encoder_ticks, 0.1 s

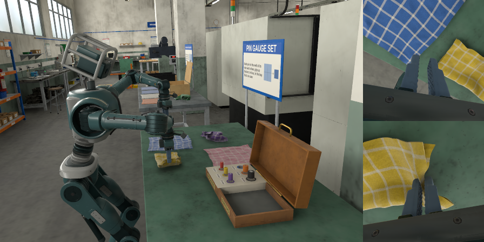R joints 90 31 -104 112 -95 76 -100, 387 -85 58, 0 1 -100, 4 -100 -1, 6. L joints 124 54 -119 115 -73 82 -104, 407 237 198, 1 1 -100, 35 -94 -1, 15. Torso joints 366. Base. Camera 286 -1464 634, 12 96 -26, 99 -14 -5
3075,2402,859,3325,964,2914,906,6,3459,2657,696,3357,1217,2980,864,15,366,0,0,2048

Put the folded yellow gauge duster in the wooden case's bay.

3079,2396,862,3323,970,2921,909,5,3459,2657,696,3357,1217,2980,864,15,366,0,0,2048
